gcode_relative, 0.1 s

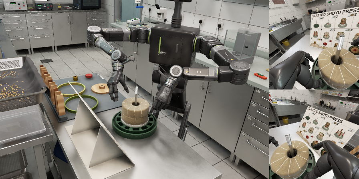R 481 -116 162, 5 43 -90, 99 -12 0, 96, tips 15 -12 123, 23 103 125, 6 102 125, -10 40 66, -22 39 60. L 473 66 133, 9 -41 -91, -98 -22 0, 43, tips 15 -7 124, 15 -86 125, 6 -44 74, -10 -40 66, -22 -39 59. Base. Camera 1427 405 741, -81 -38 -45, -45 89 5

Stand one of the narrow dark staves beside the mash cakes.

T1 G91 G1 X0.5 Y-1.8 Z0.3 A-0.3 B0.2 C0.2 S96.0
T1 M100 (thumb) 0.0 2.7 0.5
T1 M100 (index) -0.2 -4.0 0.6
T1 M100 (middle) -0.1 -4.5 0.2
T2 G91 G1 X-0.3 Y2.1 Z1.4 A-0.2 B0.0 C-0.5 S42.7
